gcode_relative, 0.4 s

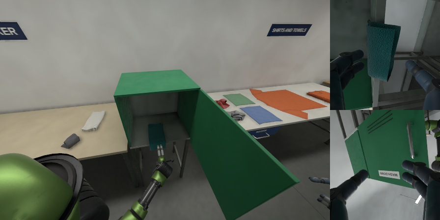R 479 -454 1081, 15 96 -24, -98 18 11, 59, tips 0 -39 146, 12 38 147, -12 37 147. L 576 263 788, 82 53 -21, -18 -11 -98, 73, tips 0 45 146, 12 -45 147, -12 -45 147. Base. Head 22 36. Camera 114 31 1569, 75 30 -59, 37 -93 0

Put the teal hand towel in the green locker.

T1 G91 G1 X0.0 Y0.0 Z0.0 A0.0 B0.0 C0.0 S59.6
T2 G91 G1 X-7.9 Y-4.7 Z32.9 A-8.7 B-1.9 C2.2 S73.5
